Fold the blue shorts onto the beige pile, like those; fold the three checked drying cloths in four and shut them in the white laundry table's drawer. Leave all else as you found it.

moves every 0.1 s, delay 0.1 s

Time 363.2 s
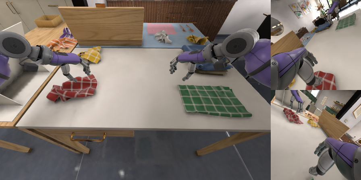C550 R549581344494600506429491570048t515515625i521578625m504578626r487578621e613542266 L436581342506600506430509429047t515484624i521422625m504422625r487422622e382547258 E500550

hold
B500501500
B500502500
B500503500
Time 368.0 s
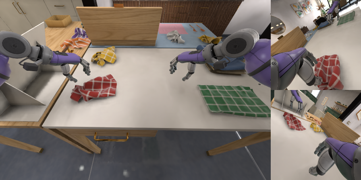C550 R549581344494600506429491570048t515515625i521578625m504578626r487578621e613542266 L436581342506600506430509429047t515484624i521422625m504422625r487422622e382547258 E500550

B500505500
B500505500
B500505500
B500505500
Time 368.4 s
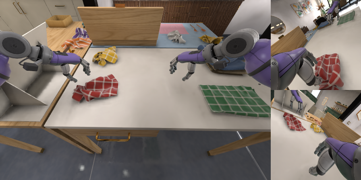C550 R549581344494600506429491570048t515515625i521578625m504578626r487578621e613542266 L436581342506600506430509429047t515484624i521422625m504422625r487422622e382547258 E500550

B500506500
B500506500
B500506500
B500506500
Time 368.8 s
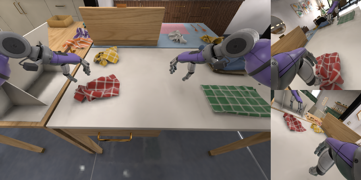C549 R549581344494600506429491570048t515515625i521578625m504578626r487578621e613542266 L436581342506600506430509429047t515484624i521422625m504422625r487422622e382547258 E500550

B500506500
B500505500
B500505500
B500506500
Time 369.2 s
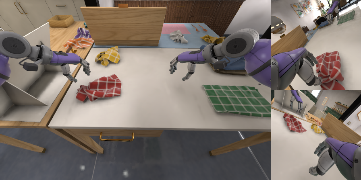C549 R549581344494600506429491570048t515515625i521578625m504578626r487578621e613542266 L436581342506600506430509429047t515484624i521422625m504422625r487422622e382547258 E500550

B500506500
B500505500
B500505500
B500505500
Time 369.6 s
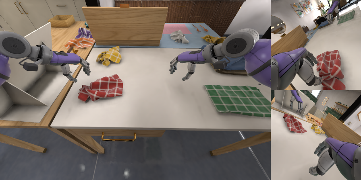C549 R549581344494600506429491570048t515515625i521578625m504578626r487578621e613542266 L436581342506600506430509429047t515484624i521422625m504422625r487422622e382547258 E500550

B500505500
B500504500
B500504500
B500504500
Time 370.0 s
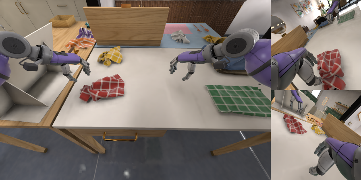C549 R549581344494600506429491570048t515515625i521578625m504578626r487578621e613542266 L436581342506600506430509429047t515484624i521422625m504422625r487422622e382547258 E500550

B500504500
B500504500
B500503500
B500503500
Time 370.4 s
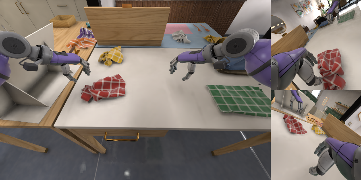C549 R549581344494600506429491570048t515515625i521578625m504578626r487578621e613542266 L436581342506600506430509429047t515484624i521422625m504422625r487422622e382547258 E500550

hold
B500502500
hold
B500502500
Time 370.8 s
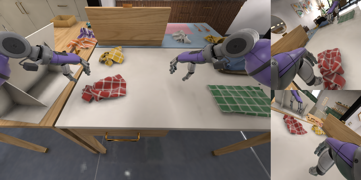C549 R549581344494600506429491570048t515515625i521578625m504578626r487578621e613542266 L436581342506600506430509429047t515484624i521422625m504422625r487422622e382547258 E500550

hold
hold
hold
B500501500
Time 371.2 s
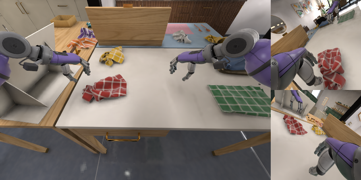C549 R549581344494600506429491570048t515515625i521578625m504578626r487578621e613542266 L436581342506600506430509429047t515484624i521422625m504422625r487422622e382547258 E500550

B500503500
B500505500
B500506500
B500508500
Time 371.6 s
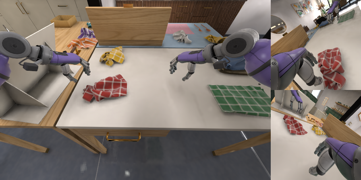C549 R549581344494600506429491570048t515515625i521578625m504578626r487578621e613542266 L436581342506600506430509429047t515484624i521422625m504422625r487422622e382547258 E500550

B500509500
B500510500
B500510501
B500510501
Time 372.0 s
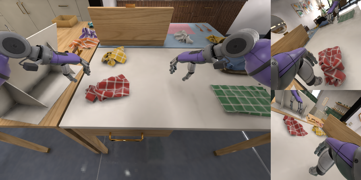C549 R549581344494600506429491570048t515515625i521578625m504578626r487578621e613542266 L436581342506600506430509429047t515484624i521422625m504422625r487422622e382547258 E500550

B500510500
B500511499
B500511500
B500509500
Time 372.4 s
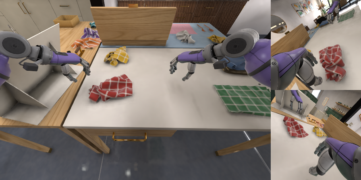C549 R549581344494600506429491570048t515515625i521578625m504578626r487578621e613542266 L436581342506600506430509429047t515484624i521422625m504422625r487422622e382547258 E500550

B500508500
B500506500
B500505500
B500504500
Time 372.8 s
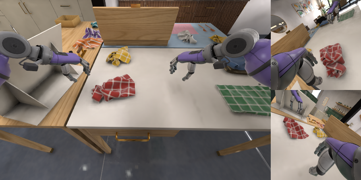C550 R549581344494600506429491570048t515515625i521578625m504578626r487578621e612542266 L436581342506600506430509429047t515484624i521422625m504422625r487422622e382547258 E500550

hold
B500501500
B500503500
B500506500
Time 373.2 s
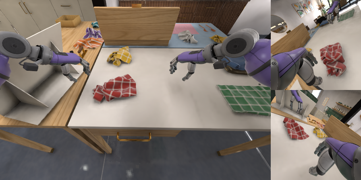C549 R549581344494600506429491570048t515515625i521578625m504578626r487578621e613542266 L436581342506600506430509429047t515484624i521422625m504422625r487422622e382547258 E500550

B500508500
B500509500
B500508500
B500506500
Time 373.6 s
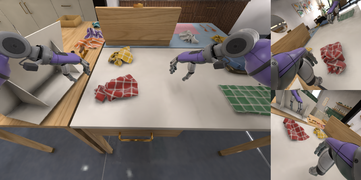C549 R549581344494600506429491570048t515515625i521578625m504578626r487578621e613542266 L436581342506600506430509429047t515484624i521422625m504422625r487422622e382547258 E500550

hold
hold
hold
R495500503
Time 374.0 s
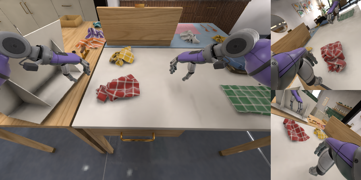C550 R549581344494600506429491570048t515515625i521578625m504578626r487578621e613542266 L436581342506600506430509429047t515484624i521422625m504422625r487422622e382547258 E500550

R488500506500501500500
R481501510499502499500
R475501513499502499500
R469502516499503499500
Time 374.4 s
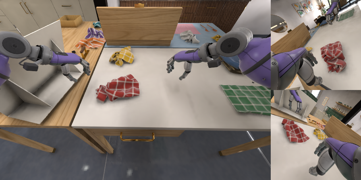C549 R544581347494600506430492571048t515515625i521578625m504578626r487578621e610543269 L436581342506600506430509429047t515484624i521422625m504422625r487422622e382547258 E500550

R464503518499503499500
R462504519499503499500
R462504519500503499500
R462506518500503499500
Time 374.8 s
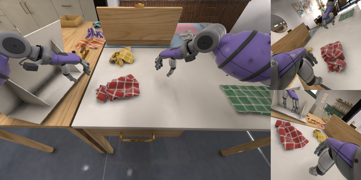C550 R531582354495600504433494574048t515515625i521578625m504578626r487578621e600545281 L436581342506600506430509429047t515484624i521422625m504422625r487422622e382547258 E500550

R463507518500503499500t500502500i500498500m500498500r500499500e468501524
R463508517500504499500t500505500e468500522
R462508517500504499500t500502500
R462510517499503499500r500499500
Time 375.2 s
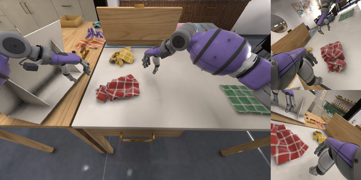C549 R515585361497600503436496577045t515517625i521576625m504576626r487577621e586546291 L436581342506600506430509429047t515484624i521422625m504422625r487422622e382547258 E500550

R464513517499503500500
R465518515500503500500
R468521513500503500500
R472522511500502499500
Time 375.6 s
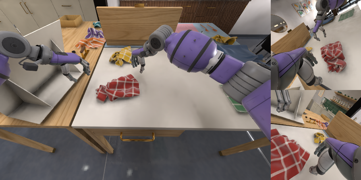C550 R500590368498600502440498580043t515518625i521576625m504576626r487577621e571548298 L436581342506600506430509429047t515484624i521422625m504422625r487422622e382547258 E500550

R477521510500502499500t500501500m500499500r500499500
R483516507i500499500
R488512505501501500500
R494506502
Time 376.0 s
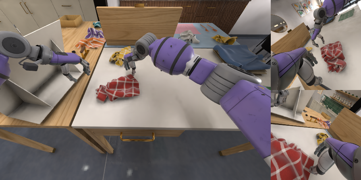C550 R490598372499600501442499582042t515518625i521576625m504575626r488576621e559551300 L436581342506600506430509429047t515484624i521422625m504422625r487422622e382547258 E500550

R498503501
hold
hold
R500501499
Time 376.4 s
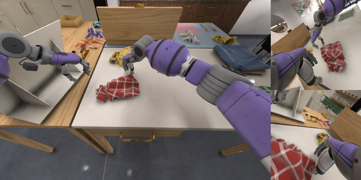C550 R489600373499600502442498582042t515518625i521575625m504575626r488576621e557551300 L436581342506600506430509429047t515484624i521422625m504422625r487422622e382547258 E500550

R501503499
R501505499
R502507498
R502508497
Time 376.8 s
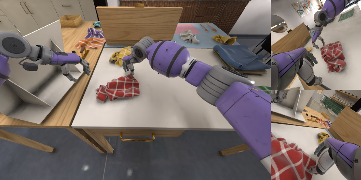C550 R489601372499600502442498582042t515518625i521575625m504575626r488576621e557552300 L436581342506600506430509429047t515484624i521422625m504422625r487422622e382547258 E500550

R503509496
R504509495e507502498
R504509494
R503507496
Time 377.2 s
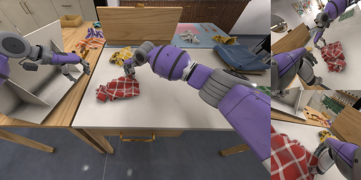C550 R490605370499600502442498582042t515518625i521575625m504575626r488576621e560554299 L436581342506600506430509429047t515484624i521422625m504422625r487422622e382547258 E500550

R502508497
R501506499
R500504500t500502500i500498500m500498500r500498500
R501503500t500505499i500497499r500493500
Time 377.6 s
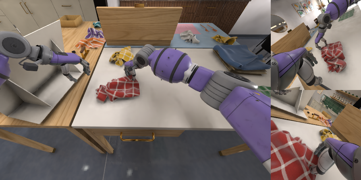C549 R491607369499600502442498582041t515518625i521575625m504575626r488576621e560555298 L436581342506600506430509429047t515484624i521422625m504422625r487422622e382547258 E500550

R501503499t501512498i500494499m500496499
R501503498t501519496i500491498m500495498r500495500
R501503498i500492499r500497500
R502502499t501511497i500493499m500495499r500497500
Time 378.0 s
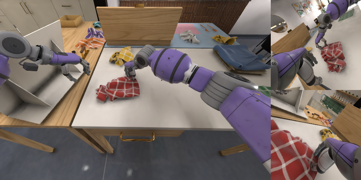C549 R491608369499600502442498582023t516531622i521567624m504570624r488569621e561555298 L436581342506600506430509429047t515484624i521422625m504422625r487422622e382547258 E500550

R501501499t500506499i500495500m500496500r500496500
R501501498t500504499i500496499m500496500r500496500
R501501498t500504500i500496500m500496500r500497500
R502501498t500504499i500496499m500496500r500496500
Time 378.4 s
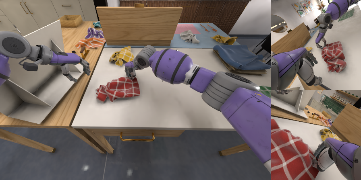C549 R492608368499600502442498582009t516540620i521561623m504565624r488564622e562556298 L436581342506600506430509429047t515484624i521422625m504422625r487422622e382547258 E500550

Ri500497500
R501501498t500504499i500496499m500496500r500496500
R501501498i500497500
R502501498500500501500
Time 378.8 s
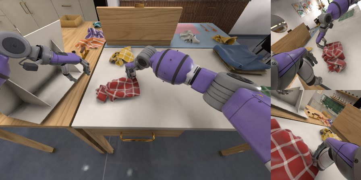C549 R492608368499600502442498582002t516543620i521557623m504561624r488560622e563556297 L436581342506600506430509429047t515484624i521422625m504422625r487422622e382547258 E500550

R502501498t500504500i500497500m500498500r500498500
Rt500505499i500496499m500497500r500498500
R501501498r500498500
Rt500506498i500494498m500496499r500497500
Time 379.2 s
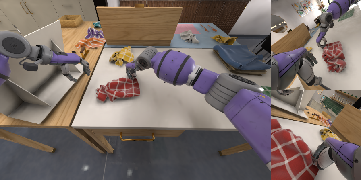C549 R493608367498600502442497582000t517543621i521557624m504559624r488558622e564556297 L436581342506600506430509429047t515484624i521422625m504422625r487422622e382547258 E500550

R501501498
R501501498
R501501498
R501501499t500506498m500499500
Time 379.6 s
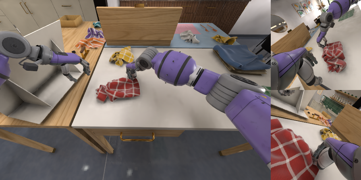C549 R493608366498600502442497582000t517544621i521557624m504556623r488555622e565556297 L436581342506600506430509429047t515484624i521422625m504422625r487422622e382547258 E500550

R501501499r500499500
R501501499i499493498
Rt500506498m500499500
hold
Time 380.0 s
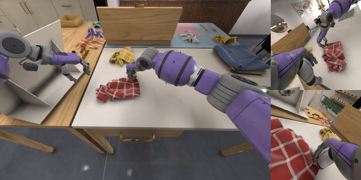C549 R493608366498600502442497582000t517544621i521558624m504555623r488555622e565556296 L436581342506600506430509429047t515484624i521422625m504422625r487422622e382547258 E500550

Rt500507497m500499500r500499500
R501501500i500492498m500499500
hold
Rm500499500
R500501500t500508497r500499500
Rm500499500
R500498500i500492497
R500495500t500509497m500498500
R500490501
R500486501
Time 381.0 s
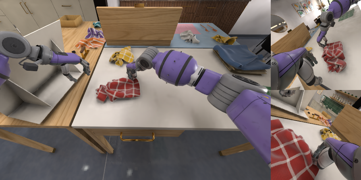C549 R494607365498600502442497582000t516544622i521557625m504554624r488553622e566556296 L436581342506600506430509429047t515484624i521422625m504422625r487422622e382547258 E500550

R500482500i499491497r500499500
R500480499m500498499
R502479499501501500500
R504479499501502500500t501510496
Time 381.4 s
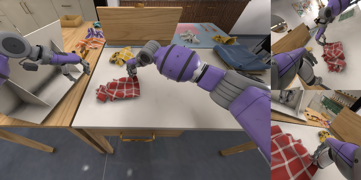C550 R494600365498600502442497582000t516544622i522557625m504554624r488552622e567553297 L436581342506600506430509429047t515484624i521422625m504422625r487422622e382547258 E500550

R505480498501502500500e509489501
R506480497501502501500
R507481496501503501500
R508483496501503501500
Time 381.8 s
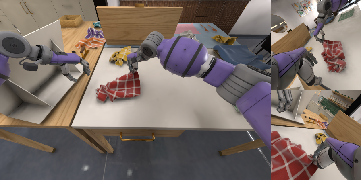C550 R496592365498600504445495583000t516544622i522557625m504554624r488552622e570549297 L436581342506600506430509429047t515484624i521422625m504422625r487422622e382547258 E500550

R508484496501503501500
R508486497501503501500
R506490497
R504494498500502500500
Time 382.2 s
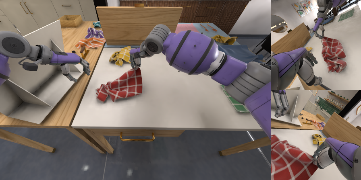C549 R499585363496600506449493586000t516544622i522557625m504554624r488552622e574547297 L436581342506600506430509429047t515484624i521422625m504422625r487422622e382547258 E500550

R502497499
hold
hold
hold
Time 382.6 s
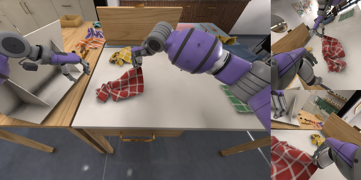C550 R500583363496600506450493586000t516544622i522557625m504554624r488552622e576547296 L436581342506600506430509429047t515484624i521422625m504422625r487422622e382547258 E500550

hold
hold
R499500500
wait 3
R502496500
R504492500501501500500
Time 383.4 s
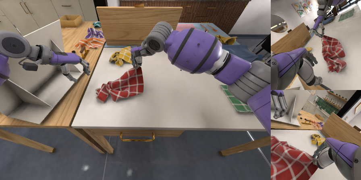C549 R500583362496600506450493586000t516544622i522557625m504554624r488552622e575547296 L436581342506600506430509429047t515484624i521422625m504422625r487422622e382547258 E500550

R507487499
R509483499501501501500
R513479499502502501500
R516477498502503501500
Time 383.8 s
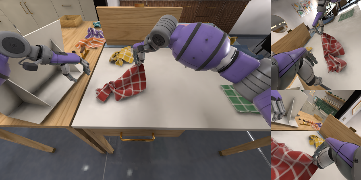C550 R503577362496600508452491587000t516544622i522557625m504554624r488552622e578545296 L436581342506600506430509429047t515484624i521422625m504422625r487422622e382547258 E500550

R518476498502503501500e515488495
R518476498501503501500e516486494
R520478498502503501500
R521479498502503501500
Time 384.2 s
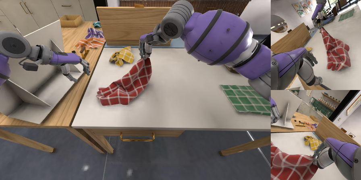C550 R510568362495599511456488589000t516544622i522557625m504554624r488552622e584541294 L436581342506600506430509429047t515484624i521422625m504422625r487422622e382547258 E500550

R521481498502503501500
R522481499502503501500
R524483498502503501500
R525483498502503501500
